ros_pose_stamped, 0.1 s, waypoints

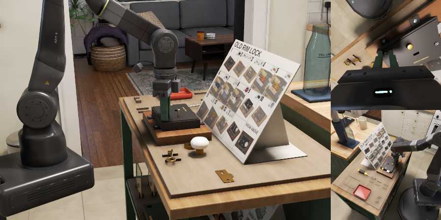R 366 -242 86, 0 0 -100, 79 61 -1, 18. Base. Camera -429 -1302 542, 57 76 -31, 80 -61 -2
pose: {position: {x: 0.3663, y: -0.2415, z: 0.0862}, orientation: {x: -0.441, y: -0.898, z: 0.002, w: 0.002}}
gripper: {position: 0.0178}
base: {forward: 0.0000, left: 0.0000, turn_left: 0.000}

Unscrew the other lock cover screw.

pose: {position: {x: 0.3667, y: -0.2410, z: 0.0917}, orientation: {x: -0.563, y: -0.826, z: -0.001, w: -0.001}}
base: {forward: 0.0003, left: 0.0005, turn_left: 0.000}
